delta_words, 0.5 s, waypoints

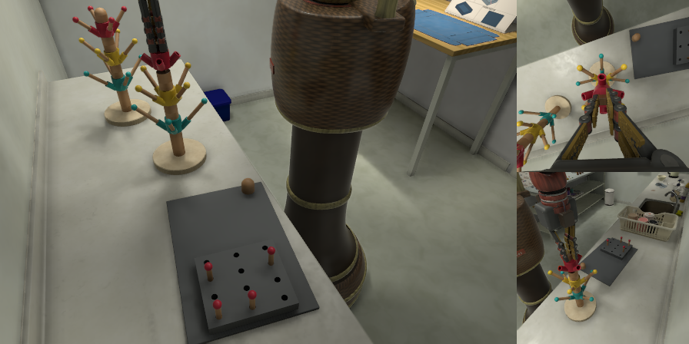R -252 329 885, 0 100 -1, 14 -1 -99, 14. Base. Camera 697, 0 65 76, 100 1 0

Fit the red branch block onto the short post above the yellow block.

R right 5 down 27 tipright 1 close 14 B500500500
